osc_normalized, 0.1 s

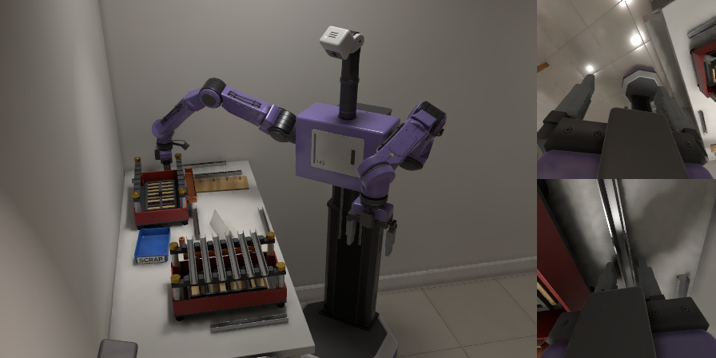R 156 -768 904, 0 0 -100, -75 -67 0, 34. L 601 301 1162, 0 0 -100, 0 -100 0, 94. Base. Camera 1759 678 1975, -76 -45 -46, -50 86 -1

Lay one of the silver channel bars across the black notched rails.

[0.000, 0.000, 0.000, 0.000, 0.000, 0.000, 0.27, 0.000, 0.000, 0.000, 0.000, 0.000, 0.000, -1.00, 0.000, 0.000, 0.000]
